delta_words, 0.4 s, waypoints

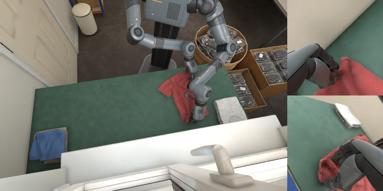R 355 954 565, -6 100 -2, 56 2 -83, 44, tips 17 16 124, 26 77 125, 6 77 125, -15 77 121. L 328 943 226, 0 100 0, -2 0 100, 0, tips 16 -41 122, 24 -54 125, 6 -54 124, -13 -48 121. Base. Camera 974, 1 93 38, 100 -1 0

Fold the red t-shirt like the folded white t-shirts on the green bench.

R down 4 tipaway 1 open 1t500499500i500502501m500500501r500501500 L right 1 up 2 near 5 tipaway 0t505469483i498521489m500510495r500500500 B500500500
